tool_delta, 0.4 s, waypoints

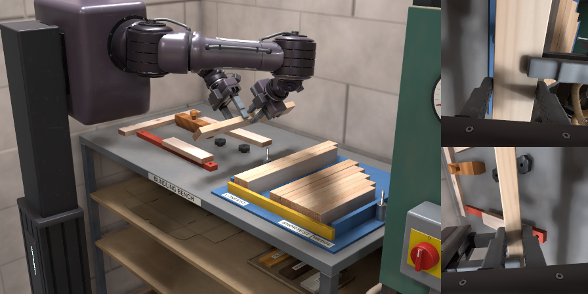R 90 512 1604, -46 71 53, 46 71 -54, 19. L 51 523 1597, 47 70 -54, 46 -71 -53, 53. Base. Camera 685, 0 36 93, 100 1 0

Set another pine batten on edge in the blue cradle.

R500500500500500500494 L501500494500500500519 B500500500
